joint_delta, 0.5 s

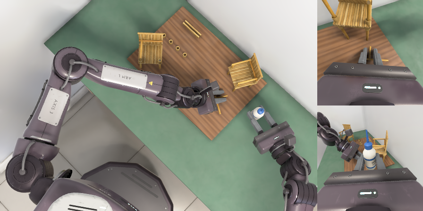R joints 38 70 -41 101 -30 29 -118, 581 -203 153, 48 83 -28, 87 -50 -1, 31. L joints 90 20 -109 90 -27 -19 -71, 602 -88 25, 53 -50 -69, -68 -73 0, 18. Torso joints 625. Base. Camera 234 -62 1330, 17 10 -98, 55 -84 0

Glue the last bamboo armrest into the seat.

R500500500500500500500497 L501501500499500505497482
